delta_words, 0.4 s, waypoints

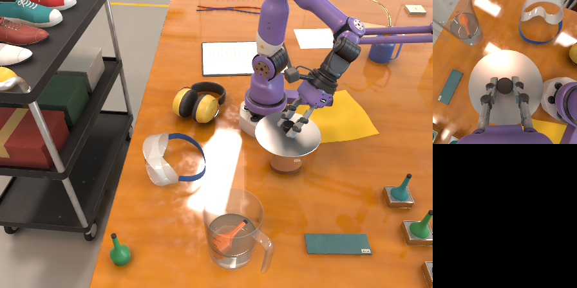R 166 593 656, -51 83 -24, -42 0 91, 26. Camera 762, 0 70 71, 100 0 0

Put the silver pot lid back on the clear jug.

R left 48 up 31 near 78 ccw 10 tipleft 1 close 25
